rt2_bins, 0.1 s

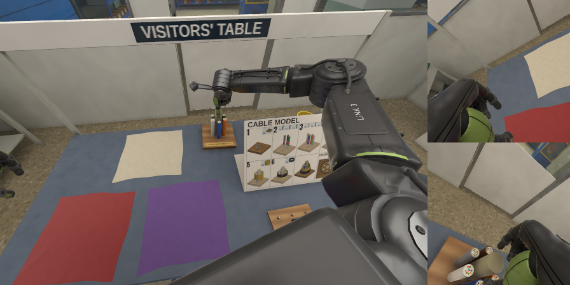R 624 -266 978, 0 -1 -100, 90 -43 0, 34, tips 15 13 125, 15 80 125, 6 44 74, -10 40 66, -22 39 59. L 401 321 1121, -1 0 -100, -100 -1 1, 25, tips 15 -19 124, 15 -74 126, 7 -43 74, -10 -41 66, -21 -39 60. Base. Head -22 50. Camera 95 -28 1436, 59 -24 -77, -37 -93 0

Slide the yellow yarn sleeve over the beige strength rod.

0 127 126 139 128 128 130 149 128 127 128 128 130 128 128 128 128 128 128 128 128 128 128 128 128 128 128 128 128 189 128 128 128 128 128 128 128 128 128 128 128 128 128 128 128 128 128 128 128 128
